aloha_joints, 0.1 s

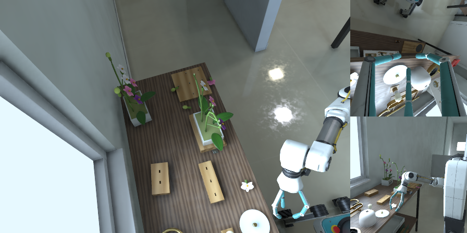R joints 17 52 -24 121 79 -80 -37, 472 -178 70, 6 56 -83, 19 81 56, 49, tips 0 -32 200, 26 15 200, -27 15 200. Torso joints 403. Base. Camera 813 -158 1079, 0 -48 -88, -98 19 -10
[0.303, 0.900, -0.420, 2.110, 1.381, -1.399, -0.642, 0.28, 0.000, -0.032, 0.200, 0.026, 0.015, 0.200, -0.027, 0.015, 0.200, 0.403, 0.000, 0.000, 0.000]

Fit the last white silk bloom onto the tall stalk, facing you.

[0.550, 0.824, -0.630, 2.048, 1.212, -1.662, -0.498, 0.36, 0.000, -0.037, 0.200, 0.033, 0.019, 0.200, -0.032, 0.018, 0.200, 0.403, 0.000, 0.000, 0.000]
